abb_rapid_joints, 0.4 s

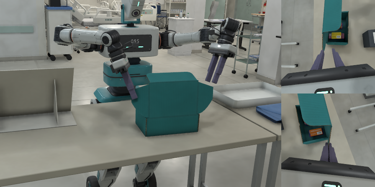R joints 108 37 -102 71 -68 70 -32, 626 -179 180, 25 33 -91, 89 -45 8, 2. L joints 102 24 -82 41 -74 92 -64, 647 183 230, 12 -38 -92, -99 -11 -9, 35. Torso joints 296. Base. Camera 1892 -666 607, -89 36 -29, 37 93 3
T_ROB_R: MoveAbsJ [107.6,36.7,-102.4,70.9,-67.9,70.0,-32.4], vmax, fine, tool0;
T_ROB_R: g_MoveTo 1.9;
T_ROB_L: MoveAbsJ [101.9,23.7,-81.9,41.0,-73.9,92.3,-64.0], vmax, fine, tool0;
T_ROB_L: g_MoveTo 35.1;
Set_torso [295.7];
Set_base [0.0,0.0,0.0];

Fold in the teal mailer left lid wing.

T_ROB_R: MoveAbsJ [107.4,37.1,-102.2,71.1,-67.7,69.6,-32.5], vmax, fine, tool0;
T_ROB_R: g_MoveTo 0.0;
T_ROB_L: MoveAbsJ [99.3,22.6,-82.6,40.9,-75.8,85.4,-55.9], vmax, fine, tool0;
T_ROB_L: g_MoveTo 41.1;
Set_base [0.2,0.0,0.0];
